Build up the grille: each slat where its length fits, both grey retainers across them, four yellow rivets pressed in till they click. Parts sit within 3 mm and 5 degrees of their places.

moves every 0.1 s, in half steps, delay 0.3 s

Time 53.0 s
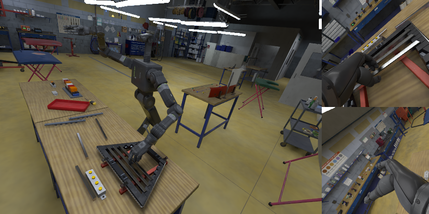C525 R330511570455511411411501546096t515488623i521606624m504606625r487607622l472604602e366557660 L491669414489599495577512562024t515472625i523432625m505433625r490460566l479461560e550622499

L484432520496500502500
L464428540493502507500
L442444564491502511500
L426466584489502515500
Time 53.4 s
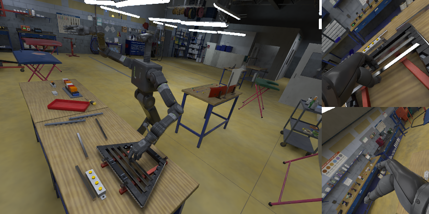C525 R330511570455511412411501546096t515488623i521606624m504606625r487607622l472604602e366557660 L491665414489599494577512562023t515472624i524434625m506434625r490460566l479461560e551620499

L419480591487504515500
L417492591489504513500
L414496589491504513500
L414498589493504511500
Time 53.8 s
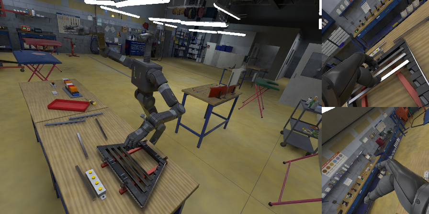C525 R330511570455511412411501546096t515488623i521606624m504606625r487607622l472604602e366557660 L479653427481597487577523560023t515472624i524434625m506434625r490460566l479461560e556625507

L416498589495504507500
L414500589496504504500
L414500589498504502500
L414498589500504498500
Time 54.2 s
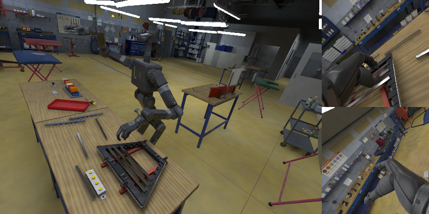C525 R330511570455511412411501546096t515488623i521606624m504606625r487607622l472604602e366557660 L464653442474595482576532557023t515472624i524434625m506434625r490460566l479461560e553631512

L414498589504504496500
L412498589505504491500e420542504
L414500587507504489500e410538501
L412502585509504487500
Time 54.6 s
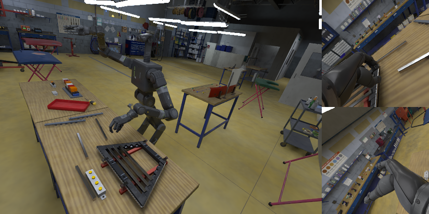C525 R330511570455511412411501546096t515488623i521606624m504606625r487607622l472604602e366557660 L445653462473594481577533554023t515472624i524434625m506434625r490460566l479461560e541642517

L414506585509504485500
L420516580509504485500
L427528574509504485500
L441538558509502487500
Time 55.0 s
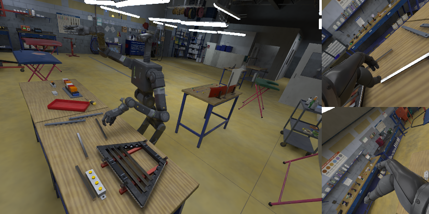C525 R329511571455511412411501546096t515488623i521606624m504606625r487607622l472604602e366557660 L430653477478597486580526554023t515472624i524434625m506434625r490460566l479461560e527647517

L462546540507502491500
L482546522
L495538509
L500522502
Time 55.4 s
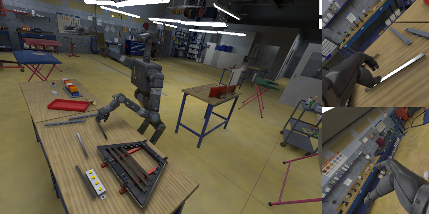C525 R329512571455511412411501546096t515488623i521606624m504606625r487607622l472604602e366557660 L415658492488599492583514553023t515472624i524434625m506434625r490460566l479461560e510651519

hold
hold
hold
hold
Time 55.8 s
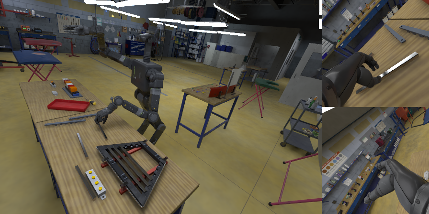C525 R329512571455511411411501546096t515488623i521606624m504606625r487607622l472604602e366557660 L413666495490599494584512553023t515472624i524434625m506434625r490460566l479461560e509652522

hold
L504500498
L506500495
hold
L502498500
hold
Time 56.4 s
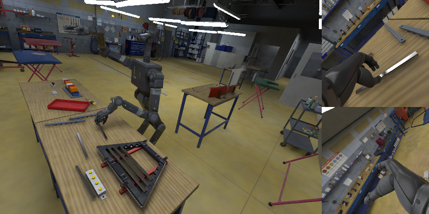C525 R329512571455511411411501546096t515488623i521606624m504606625r487607622l472604602e366557660 L413666495490599494584512553023t515472624i524434625m506434625r490460566l479461560e510652522

hold
L500512500t500501500i500499500m500499500
L500526500
L502540502t500501500
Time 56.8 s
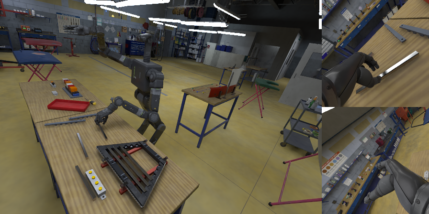C525 R329512571455511411411501546096t515488623i521606624m504606625r487607622l472604602e366557660 L413667494490599494584512553023t515472624i524434625m506434625r490460566l479461560e510652522

L502542500
L502536500
L502524500
L502512500
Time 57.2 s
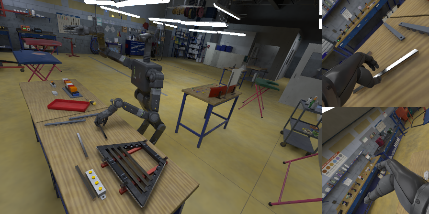C525 R329512571455511411411501546096t515488623i521606624m504606625r487607622l472604602e366557660 L413671495490599494584512553025t515473624i524433625m506433625r490460566l479461560e511653524

hold
hold
hold
Lt500496501i498502500m499503500
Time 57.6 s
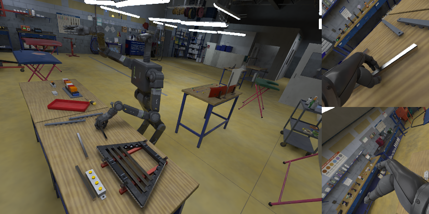C525 R329512571455511411411501546096t515488623i521606624m504606625r487607622l472604602e366557660 L413677495490599494584512553025t515473624i524433625m506433625r490460566l479461560e513653525

hold
Lt500495500i499502500m499503500
Lt500493499i500502500m499504499
Lt501493499i500502500
Lt501494499i500502500m499504499
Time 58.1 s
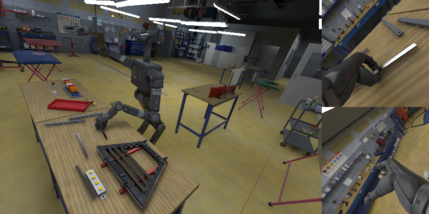C525 R329512571455511411411501546096t515488623i521606624m504606625r487607622l472604602e366557660 L413677494490599494584512553020t515470625i522435625m505436625r490460566l479461560e513653525

Lt501493499i500502500
Lt500493499m499503500
Lt500492498i500502500
Lt500490497m500504499
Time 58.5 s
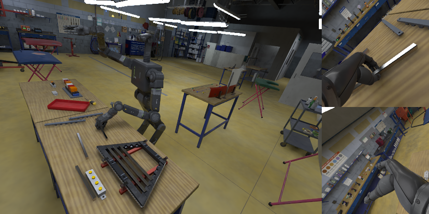C525 R329512571455511411411501546096t515488623i521606624m504606625r487607622l472604602e366557660 L413677494490599494584512553013t515465625i522437625m504438625r490460566l479461560e513653525

Lt499490497
Lt499490497
hold
L500490500
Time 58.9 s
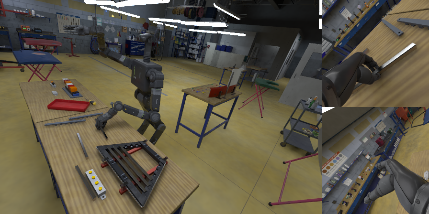C525 R329512571455511411411501546096t515488623i521606624m504606625r487607622l472604602e366557660 L413677495490599494584512553011t515463625i522436626m503438626r490460566l479461560e513653525

L500474500
L504448496
L509422489498498502500
L523410470497498506500
L543416445493498511500
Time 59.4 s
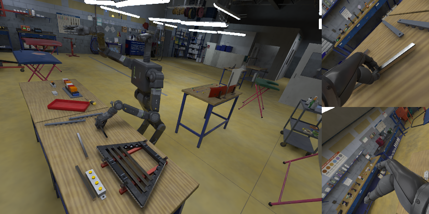C525 R329512571455511411411501546096t515488623i521606624m504606625r487607622l472604602e366557660 L413672494490599494584512553011t515463625i522436626m503438626r490460566l479461560e511653524

L561436422491498513500
L571456410491496515500
L577474404491496515500
L579486404491496515500
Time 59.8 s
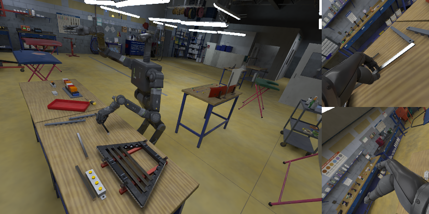C525 R329512571455511411411501546096t515488623i521606624m504606625r487607622l472604602e366557660 L420657485484598489582519554011t515463625i522436626m503438626r490460566l479461560e516650517

L581492407491496511500
L585496409493496509500
L588498411495496507500
L592500412496494504500
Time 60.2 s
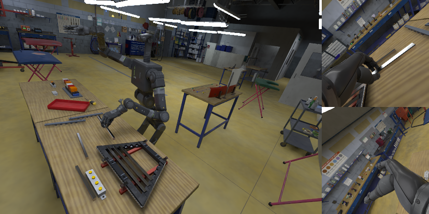C525 R329511570455511411411501545096t515488623i521606624m504606625r487607622l472604602e366557660 L433653468476596484579529554011t515463625i522436626m503438626r490460566l479461560e529645514

L594498418498494500500
L595498422502496496500
L599498426503496494500e549452485
L602498430505496491500e541456488
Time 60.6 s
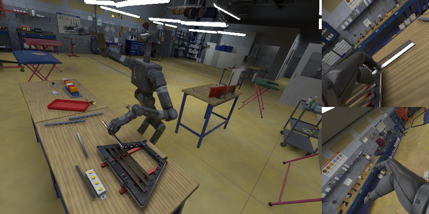C525 R330511570455511411411501545096t515488623i521606624m504606625r487607622l472604602e366557660 L452653448473594480576534556011t515463625i522436626m503438626r490460566l479461560e547635512

L604498433507494489500
L604498435511496487500
L603502440511496485500
L597508444511496485500
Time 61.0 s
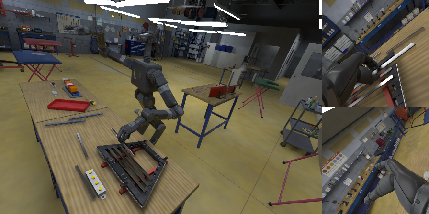C525 R330511570455511411411501545096t515488623i521606624m504606625r487607622l472604602e366557660 L470653435477596482576529558011t515463625i522436626m503438626r490460566l479461560e554628510

L584518453511496487500
L565528465509498489500
L540534480505498491500
L517532492
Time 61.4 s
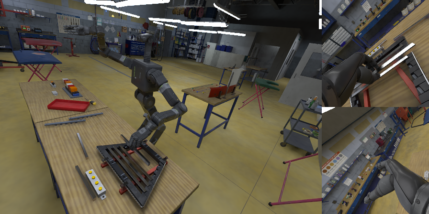C525 R330511570455511411411501546096t515488623i521606624m504606625r487607622l472604602e366557660 L490654423486598489576518562011t515463625i522436626m503438626r490460566l479461560e559620506

L504522500
hold
hold
hold
